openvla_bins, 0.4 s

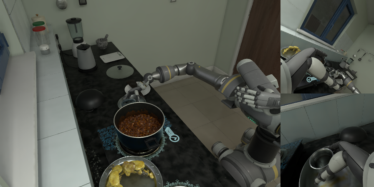R -55 55 1266, -9 95 -30, -99 -5 12, 81, tips 13 -11 103, 17 89 104, 4 89 105, -11 90 102, -24 88 86. L 405 -19 725, -26 -40 88, 97 -9 24, 81, tips 13 10 103, 18 -89 104, 3 -89 105, -11 -90 102, -24 -88 86. Camera 877, -3 -81 -59

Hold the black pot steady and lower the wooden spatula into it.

130 80 120 132 127 127 254 128 128 128 128 128 128 128 128 128 128 128 128 128 128 128 128 128 128 128 128 128 255 128 128 128 128 128 128 128 128 128 128 128 128 128 128 128
